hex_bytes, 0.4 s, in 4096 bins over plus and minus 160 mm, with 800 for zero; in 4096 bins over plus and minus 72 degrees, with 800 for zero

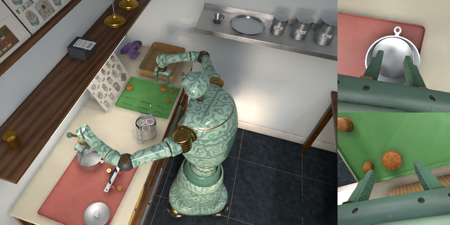R 4 1463 1588, 0 100 0, -93 0 36, 76. L -457 1437 938, -22 97 9, 41 1 91, 40. Base. Camera 1556, 3 75 66, 100 -4 0

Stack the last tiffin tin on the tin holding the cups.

8008008008008008004E078C73F83F8077FE7E4A238017FF802
